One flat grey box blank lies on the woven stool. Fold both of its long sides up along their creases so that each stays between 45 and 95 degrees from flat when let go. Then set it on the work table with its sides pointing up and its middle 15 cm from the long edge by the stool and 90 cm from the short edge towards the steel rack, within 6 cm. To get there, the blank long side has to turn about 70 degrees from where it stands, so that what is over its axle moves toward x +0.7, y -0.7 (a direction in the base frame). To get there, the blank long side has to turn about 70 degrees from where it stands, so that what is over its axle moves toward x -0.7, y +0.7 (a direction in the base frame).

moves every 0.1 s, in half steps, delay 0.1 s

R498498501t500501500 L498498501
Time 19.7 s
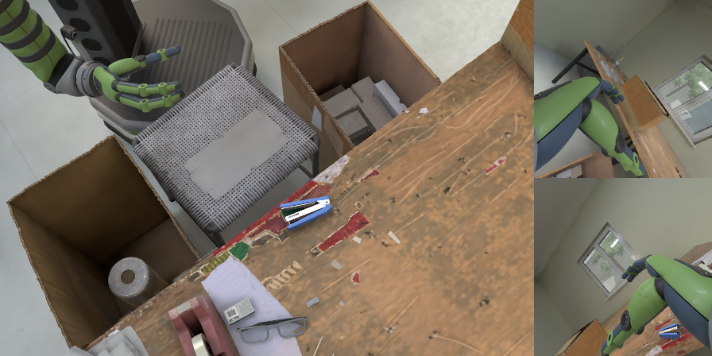C565 R446682388598498518516460410118t515472641i523610644m506610644e369608419 L552706552523509403403500477118t515527641i523390644m506390644e483621629

R499500504501498504500t500506502i500494500m500494500
R499506506503496513500t500511502i500488500m500488500
R500512510505492524500t500511504i500488500m500488500
R499518512508488535500t500512501i500488500m500488500
R501522513509486541500t500509499i500488500m500488500
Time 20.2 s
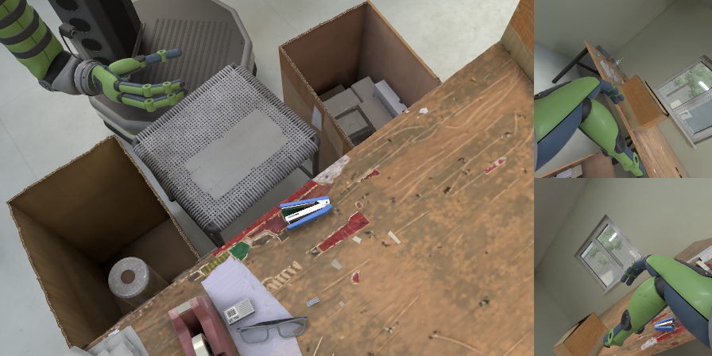C565 R447684389598506521522463410099t515483645i523598644m506598644e370605420 L552706552523509403403500477118t515527641i523390644m506390644e483621629

R503526513508486545500t500505498i500488500m500488500
R505528514508486545500t500505500i500488500m500488500
R505528514508486547500t500506501i500488500m500488500
R507530514508486547500i500490500m500489500
R507532514506486546500t500507499i500495500m500495500
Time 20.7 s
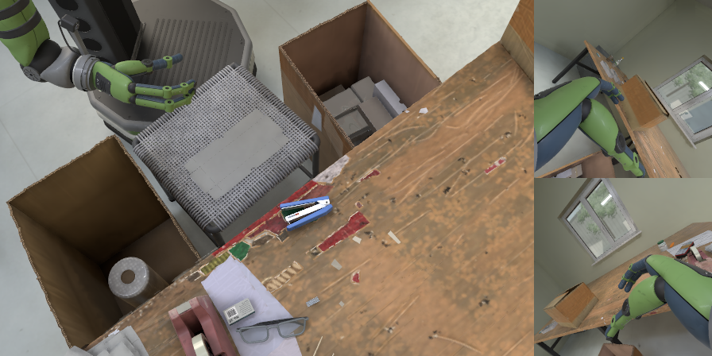C565 R447692393588535533541480411070t515493645i523578644m506578644e374596430 L552706552523509403403500477118t515527641i523390644m506390644e483621629

R509534514504484546500t500507501i500497500m500497500
R509536512504484546500t500510502
R513538515504484546500t500503501i500497500m500498500
R515542516502486546500t500511502i499491498m500495499
R517546516502486546500t500503500i500501500m500500499
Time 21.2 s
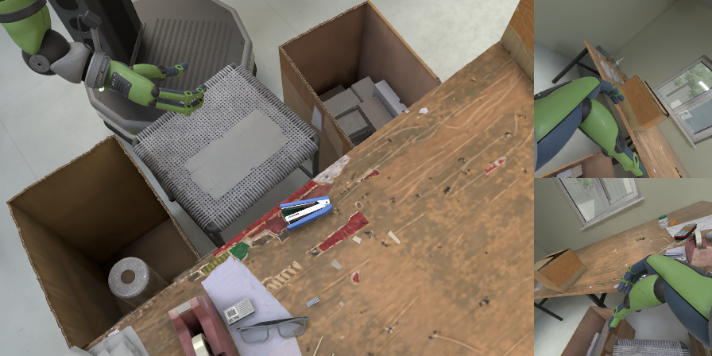C565 R449702396567560544555501416054t515504646i523572644m506573644e378591437 L552706552523509403403500477118t515527641i523390644m506390644e483621629

R519552517499486547500i500503500m500501500
R521556517497484547500t500500499
R522564520495484546500
R524572522491484545500t500501500
R526582522488486544500
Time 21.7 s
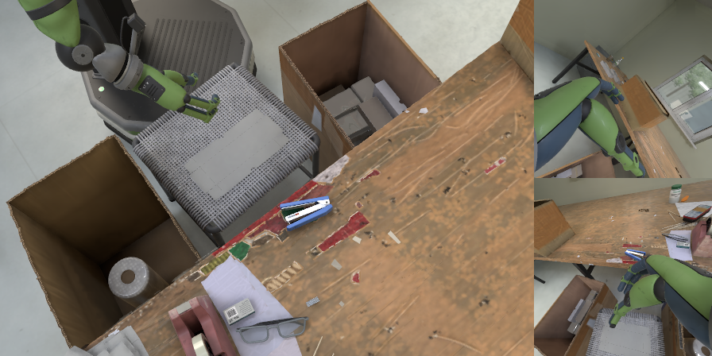C565 R452716400537578550560521423049t515509646i523573643m506573643e382591436 L552706552523509403403500477118t515527641i523390644m506390644e483621629

R527594527482486541500
R527608533477488538500
R522608536474490531500
R515594534477494521500e493568426
R506576526478496513500
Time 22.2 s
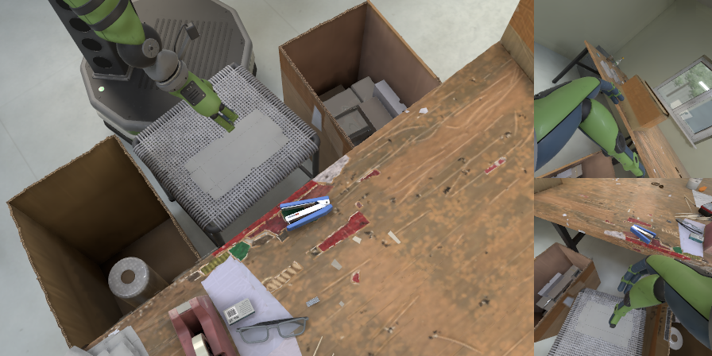C565 R456739406508591540560527425049t515509646i523573643m506573643e389599425 L552706552523509403403500477118t515527641i523390644m506390644e483621629

R504568526478496507500e472578428
R502584533472498504500e467610412
R498604543467498501500e468646400
R492618552460498495500e479680398
R487620556457498490500e489702407
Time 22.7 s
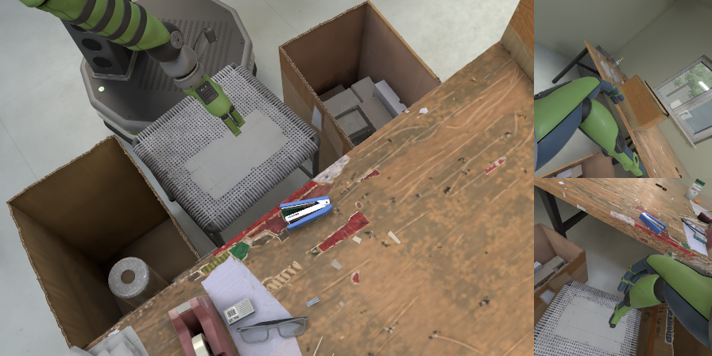C565 R456759412503598522561516422049t515509646i523573643m506573643e383620408 L552706552523509403403500477118t515527641i523390644m506390644e483621629

R480618561456500486500e497720423
R475616562459500482500e503728445
R468616565459500480500e501736467 Le500500500
R464614568459498480500e502734490
R459614569460498478500e503732515
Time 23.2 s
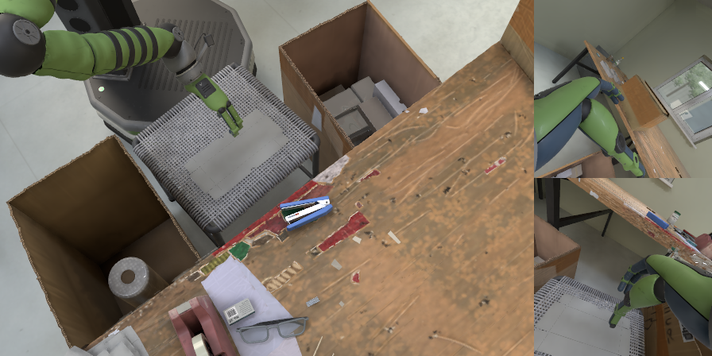C565 R452784422514599491561485422049t515509646i523573643m506573643e382665392 L552706552523509403403500477118t515527641i523390644m506390644e483621629

R455614570458498476500e504724536
R456602566464498477500e503692548
R460584556470498481500e503652550
R474554539480498487500e502596537
R485528521489498493500
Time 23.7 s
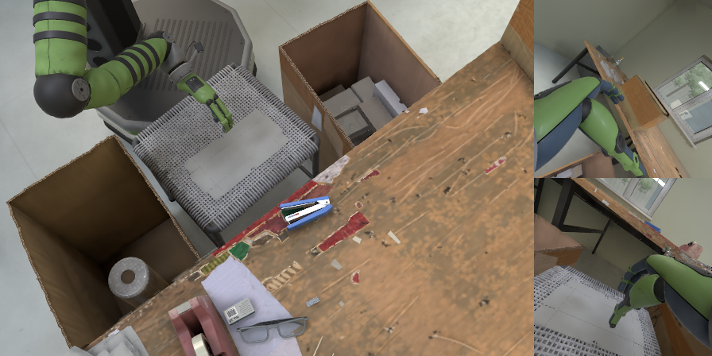C565 R445806435529590466557456431049t515509646i523573643m506573643e382710399 L552706552523509403403500477118t515527641i523390644m506390644e483621629

hold
hold
R500498500
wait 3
R498496500
hold
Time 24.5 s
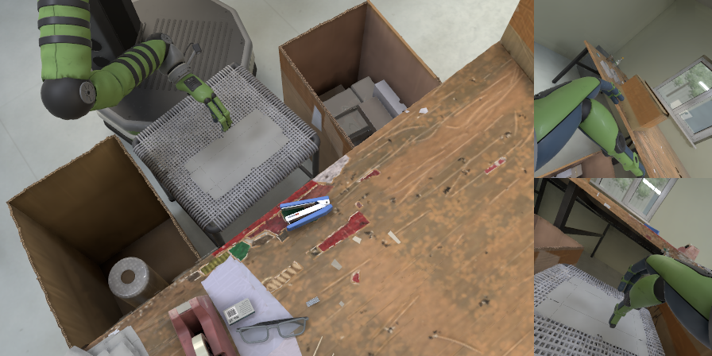C565 R444808436530588464557453433049t515509646i523573643m506573643e382716401 L552706552523509403403500477118t515527641i523390644m506390644e483621629

hold
hold
R497514503
R493532504
R490552506
R489564504
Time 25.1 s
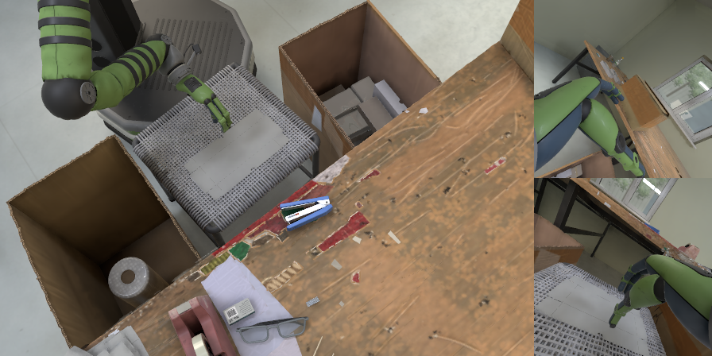C565 R443810436530588464557453433049t515509646i523573643m506573643e382717402 L552706552523509403403500477118t515527641i523390644m506390644e483621629

R491566502500498500500
R497560497
R505542489
R515524481502498500500
R525510471505498503500e505482489
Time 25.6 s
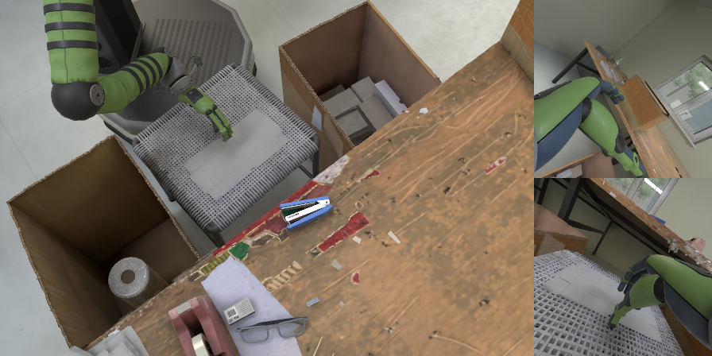C565 R442823436531588464558453433049t515509646i523573643m506573643e383724406 L552706552523509403403500477118t515527641i523390644m506390644e483621629

R531502464509500506500
R537502455510500511500
R543504446512500511500
R548504443512500511500
R549502442512500511500
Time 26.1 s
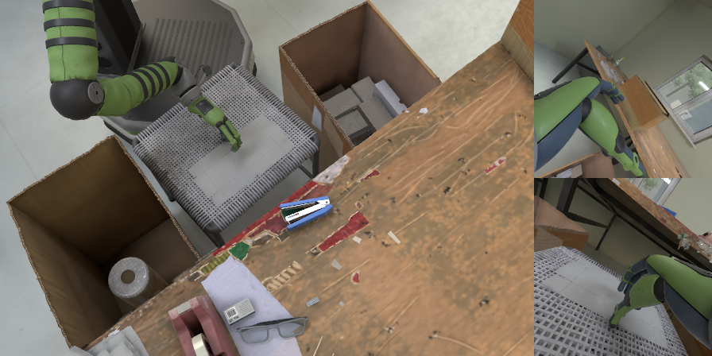C565 R449825428526592470560460431050t515508646i523573643m506573643e386718402 L552706552523509403403500477118t515527641i523390644m506390644e483621629

R551502442512500511500
R550502444514500511500
R542502452512500509500t499500500e521464489
R533500463509500506500
R520500478
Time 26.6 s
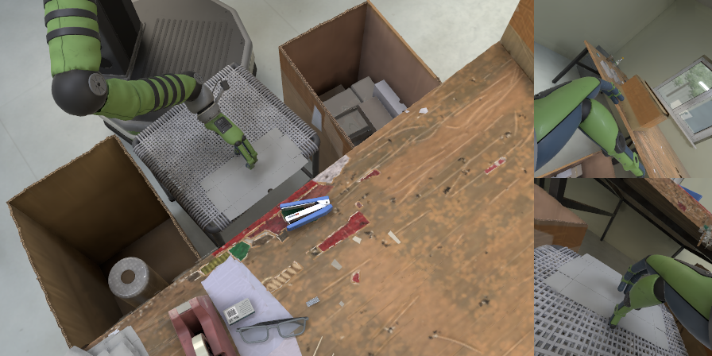C565 R459826417518596480563473428050t515508646i523573643m506573643e392707398 L552706552523509403403500477118t515527641i523390644m506390644e483621629

R511498490501500502500t500501500
R502500499
Rt501502500
hold
hold
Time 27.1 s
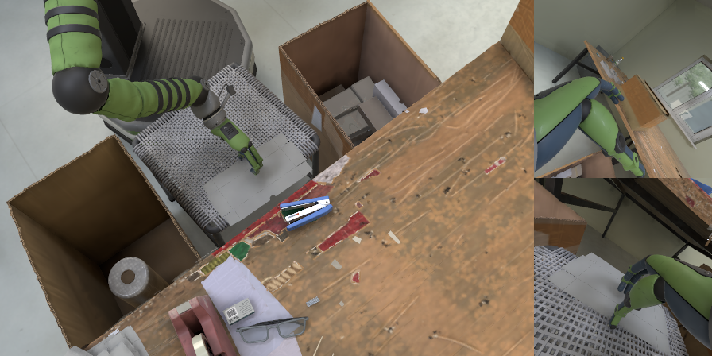C565 R461826414515597482564476427051t514507646i523573643m506573643e394705397 L552706552523509403403500477118t515527641i523390644m506390644e483621629

hold
hold
R503484495505502503500
R510472484512504509500
R531468454523504518500
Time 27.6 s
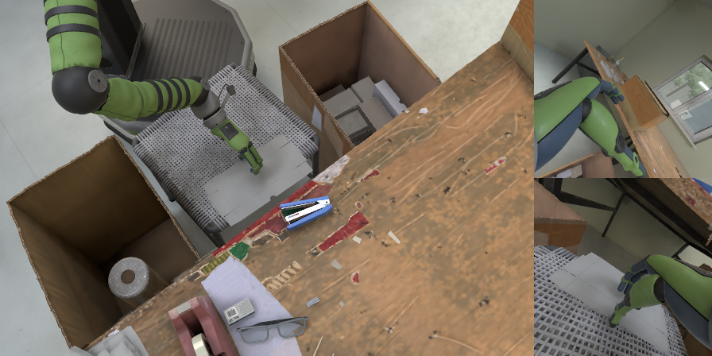C565 R461825414514598483564478426049t515509646i523573643m506573643e394704397 L552706552523509403403500477118t515527641i523390644m506390644e483621629

R552478426529506523500t500499500e550414487
R568494401532508528500e571420496
R574508396534508529500
R564520410535508527500t500499500
R551526430531508524500
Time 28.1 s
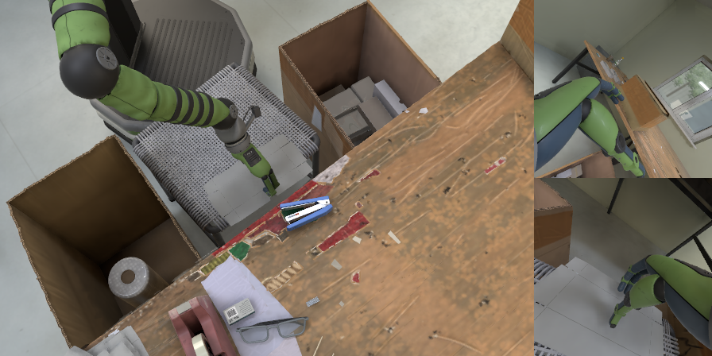C565 R472824397495600505561507421049t515509646i523573643m506573643e405689395 L552706552523509403403500477118t515527641i523390644m506390644e483621629

R535528457526506519500
R520528474519506515500t500503500i500498500m500498500
R508520492i500499500m500499500
R500508500t500507501i500496500m500498500
R494498507t500504500m500496500
